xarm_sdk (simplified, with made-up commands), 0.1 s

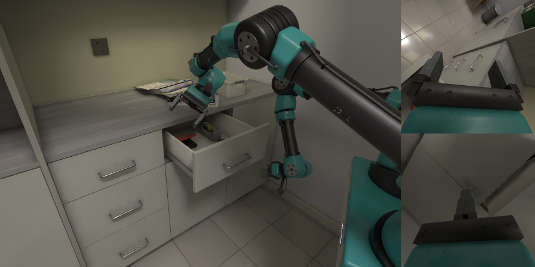R 473 -282 571, 85 1 -52, 36 70 61, 0. L 698 52 953, 11 84 -53, 84 21 51, 94. Camera 245 636 1269, 48 -74 -47, -83 -55 1
right.set_servo_cartesian([472.8, -281.8, 571.1, 130.4, 36.7, 117.7])
right.set_gripper_position(0)
left.set_servo_cartesian([698.4, 51.6, 953.3, 136.5, -42.8, 137.2])
left.set_gripper_position(850)

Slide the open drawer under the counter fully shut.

right.set_servo_cartesian([459.2, -263.6, 617.5, 139.0, 38.1, 119.4])
left.set_servo_cartesian([698.4, 51.5, 953.3, 136.5, -42.7, 137.2])
